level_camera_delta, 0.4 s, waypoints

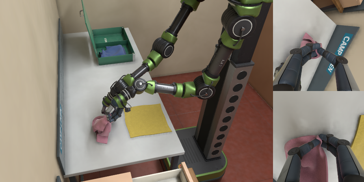R -160 1139 1106, -6 100 0, 98 6 20, 0, tips 0 -5 141, 12 9 144, -12 9 144. L -136 975 921, -48 82 -31, -68 -58 -45, 0, tips 0 4 142, 12 -4 143, -12 -7 144. Base. Camera 1953, 0 65 76, 100 -1 0

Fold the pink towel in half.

R495477515499502502500t500520488i500481491m500481491 L498493503501499499500t500478486i500517491m500520489 B500500500
